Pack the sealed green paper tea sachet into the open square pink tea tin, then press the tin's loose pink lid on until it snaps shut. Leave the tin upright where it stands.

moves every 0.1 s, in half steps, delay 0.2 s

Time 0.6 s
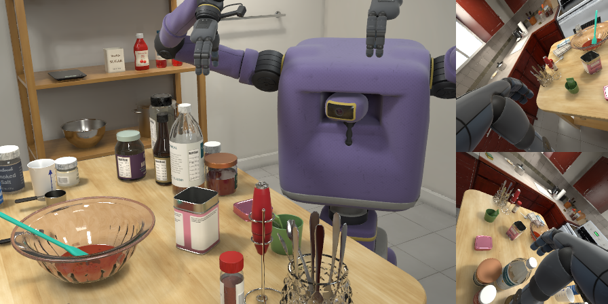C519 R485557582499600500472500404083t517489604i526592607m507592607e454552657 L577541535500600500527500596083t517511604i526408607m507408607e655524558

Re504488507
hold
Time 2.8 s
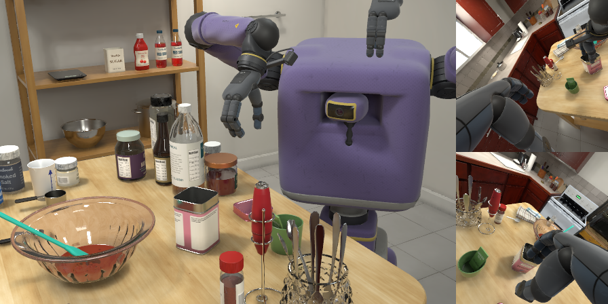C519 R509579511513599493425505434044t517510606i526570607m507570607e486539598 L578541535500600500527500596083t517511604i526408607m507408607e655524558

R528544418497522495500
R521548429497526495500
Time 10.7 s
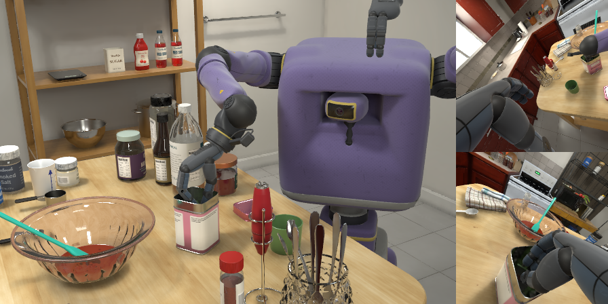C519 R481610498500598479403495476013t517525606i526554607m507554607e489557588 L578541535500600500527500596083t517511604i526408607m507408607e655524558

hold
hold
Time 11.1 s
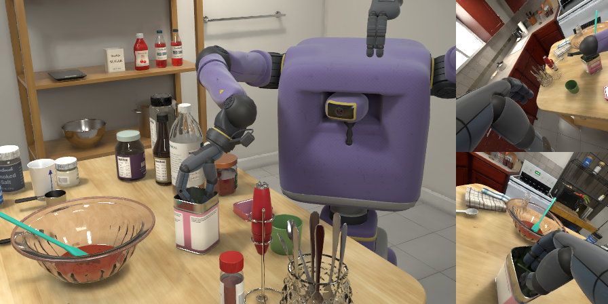C519 R482610498500598479403495476014t517525606i526555607m507555607e489557588 L578541535500600500527500596083t517511604i526408607m507408607e655524558

R501442502e510478501
R501426502e513468501
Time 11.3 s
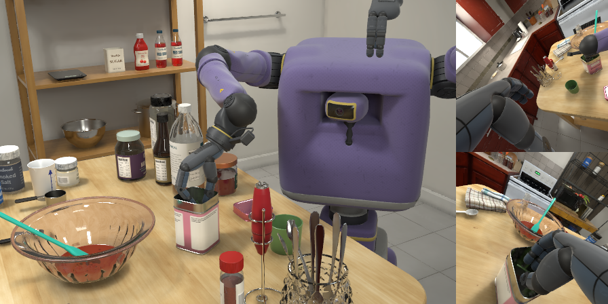C519 R482608498500598479403495476014t517525606i526555607m507555607e489556588 L577541535500600500527500596083t517511604i526408607m507408607e655524558

R502428503
R502440503
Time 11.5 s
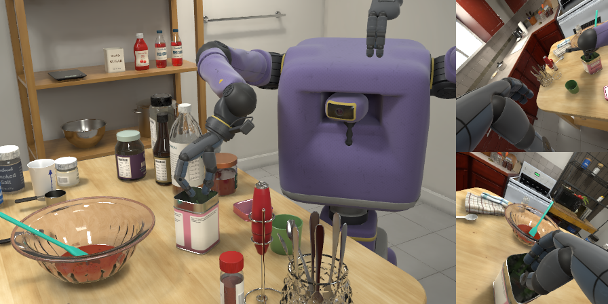C519 R482600498500598479403495476014t517525606i526555607m507555607e490552589 L578541535500600500527500596083t517511604i526408607m507408607e655524558

R499460503
R501480502
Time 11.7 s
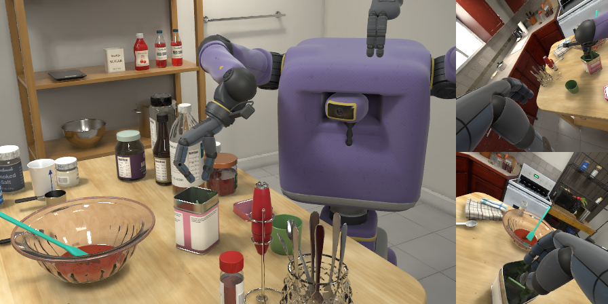C519 R482594498500598479403495476014t517525606i526555607m507555607e491550589 L578541535500600500527500596083t517511604i526408607m507408607e655524558

hold
hold
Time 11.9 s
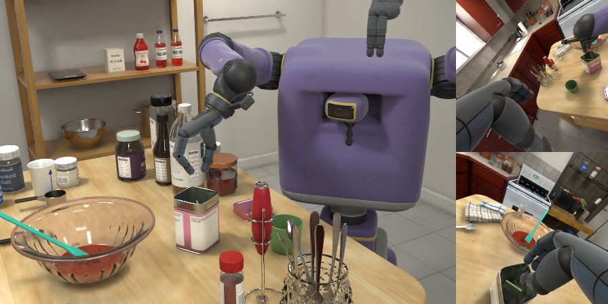C519 R482592498501598479403495476014t517525606i526555607m507555607e491549589 L578541535500600500527500596083t517511604i526408607m507408607e655524558

hold
R516502521503496501500t500490500i500511500m500511500
R531508542506494501500t500478500i500523500m500522500
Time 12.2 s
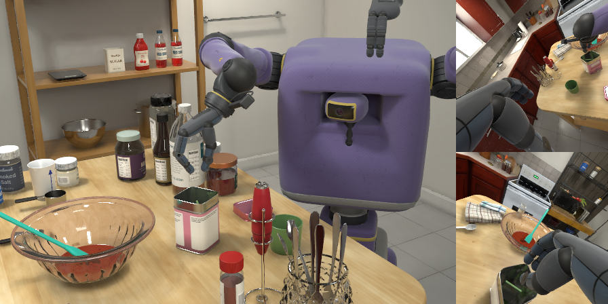C519 R482592498501598479403495476014t517525606i526555607m507555607e491549589 L578541535500600500527500596083t517511604i526408607m507408607e655524558

R544514562507492500500t500470500i500533500m500532500e474478526
R556518573508490502500t500475498i500527499m500525499
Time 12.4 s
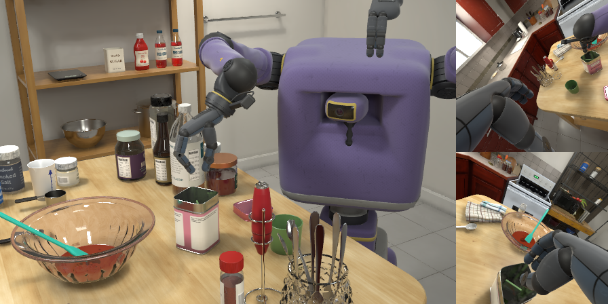C519 R484592501501598480404495474025t517520606i526561607m507561607e489548592 L578541535500600500527500596083t517511604i526408607m507408607e655524558

R563520581510488501500t500483498m500516499
R565522584510488501500t500491498
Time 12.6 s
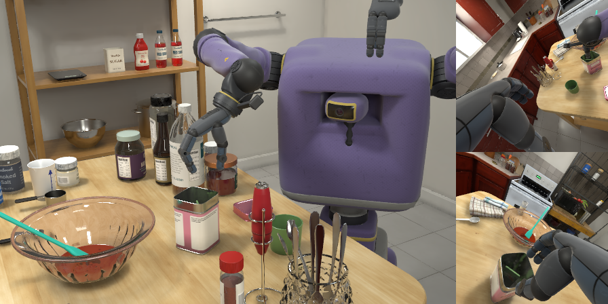C519 R489594507501599483405496471064t517501607i526581608m507581608e485544596 L577541535500600500527500596083t517511604i526408607m507408607e655524558

R565528584510488501500e487488517
R563534581513488501500m500501500e495490510
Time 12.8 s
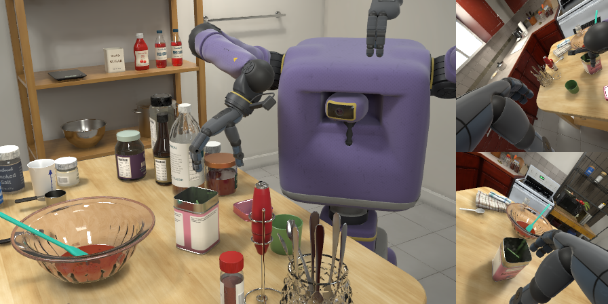C519 R496597516501599486406496466083t517491605i526590607m507590607e482543599 L578541535500600500527500596083t517511604i526408607m507408607e655524558

R556544569514488500500
R545552556514486500500
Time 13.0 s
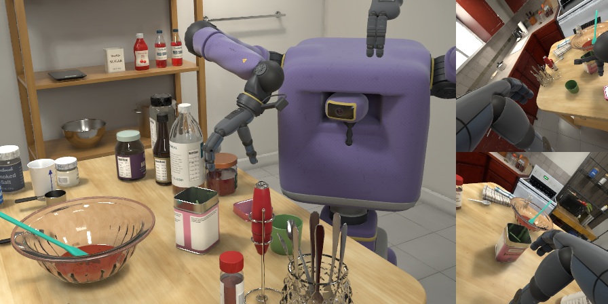C519 R502600525500599489408496462083t517489604i526592606m507592606e481541600 L577541535500600500527500596083t517511604i526408607m507408607e655524558

R528550537513488501500
R515540519508490502500
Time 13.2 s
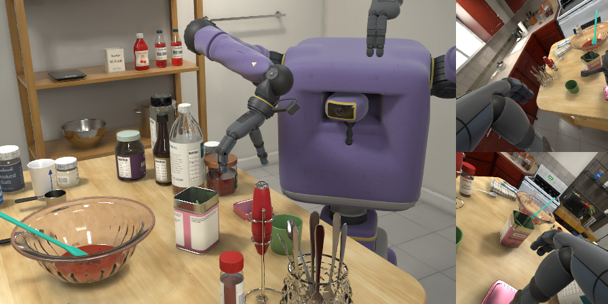C519 R508606532500600495410498457083t517489604i526592606m507592606e481543600 L578541535500600500527500596083t517511604i526408607m507408607e655524558

R507524507
hold
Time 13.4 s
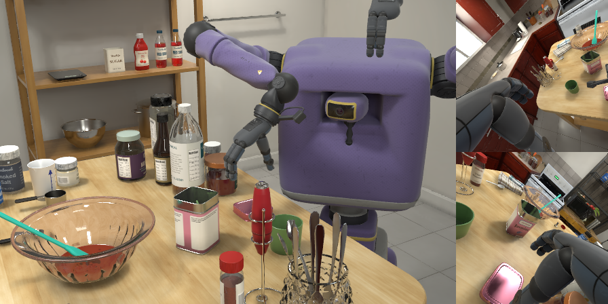C519 R510611535500600499411499454083t517489604i526592606m507592606e481545599 L577541535500600500527500596083t517511604i526408607m507408607e655524558

hold
hold
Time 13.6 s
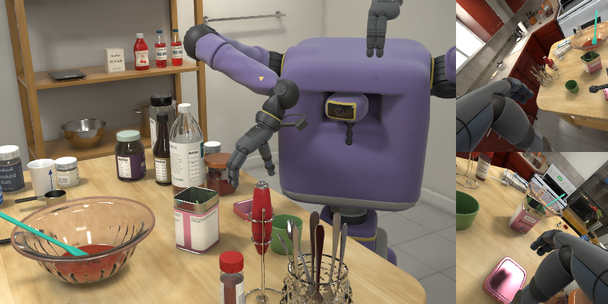C519 R511613535499600500412499452083t517489604i526592606m507592606e481545599 L577541535500600500527500596083t517511604i526408607m507408607e655524558

hold
hold
R500496500
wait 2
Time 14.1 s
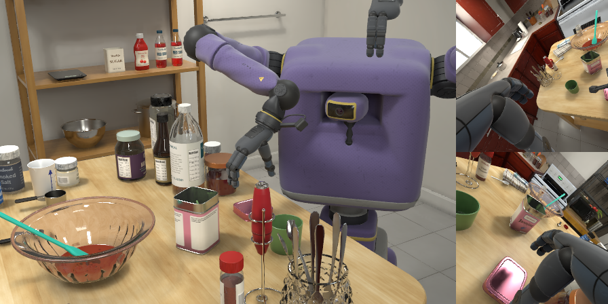C519 R511613535499600500412499452083t517489604i526592606m507592606e481545599 L578541535500600500527500596083t517511604i526408607m507408607e655524558

hold
R501518502503500501500
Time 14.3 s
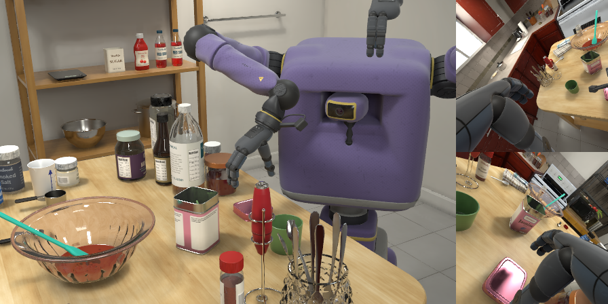C519 R511613535500600500412499452083t517489604i526592606m507592606e481545599 L578541535500600500527500596083t517511604i526408607m507408607e655524558

R501540502e508520483
R500556500e509526480
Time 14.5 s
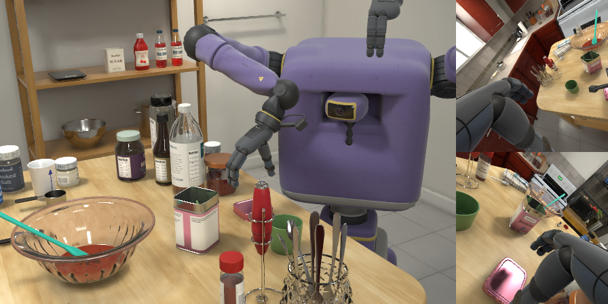C519 R511615535499600500412500452083t517489604i526592606m507592606e481546598 L578541535500600500527500596083t517511604i526408607m507408607e655524558

R502556499
R501546502
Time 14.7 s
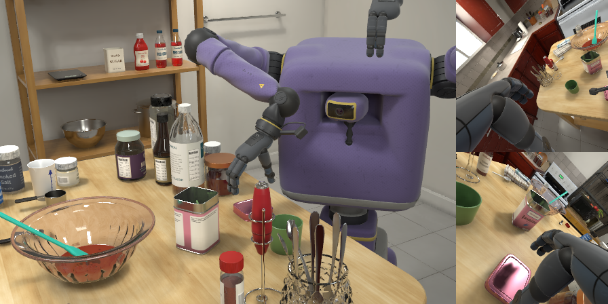C519 R511621535499600501412500452083t517489604i526592606m507592606e482548596 L578541535500600500527500596083t517511604i526408607m507408607e655524558

R501534502
R501528502
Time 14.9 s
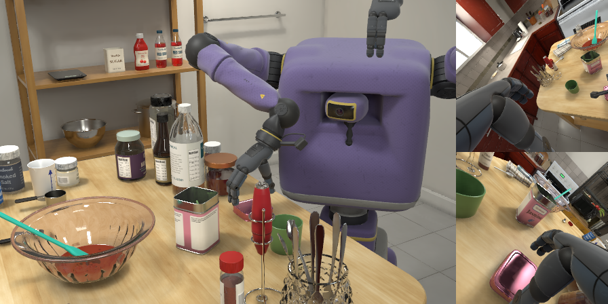C519 R511626535499600501412500452083t517489604i526592606m507592606e482551595 L578541535500600500527500596083t517511604i526408607m507408607e655524558

R499524503
R500512504
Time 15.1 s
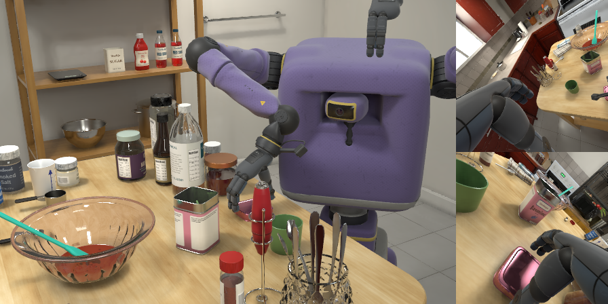C519 R511630535499600501412500452083t517489604i526592606m507592606e482553594 L578541535500600500527500596083t517511604i526408607m507408607e655524558

R502502503
hold
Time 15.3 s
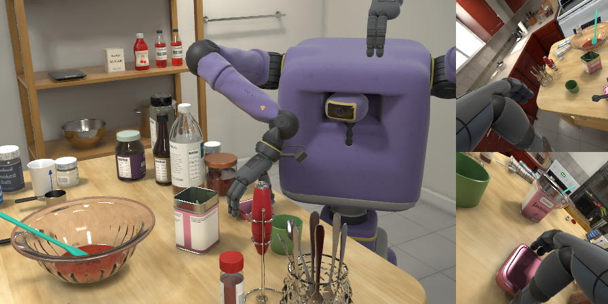C519 R511632535499600501412500452083t517489604i526592606m507592606e482555593 L578541535500600500527500596083t517511604i526408607m507408607e655524558

R501498502
Rt500509501i500495500m500495500
hold
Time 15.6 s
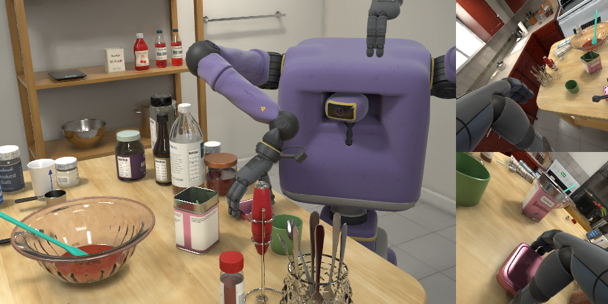C519 R511632535499600501412500452083t517489604i526592606m507592606e482555593 L578541535500600500527500596083t517511604i526408607m507408607e655524558

Rt500508501i500495500m500495500
Rt500507502i500496501m500498501
Rt500519502i500487501m500493501
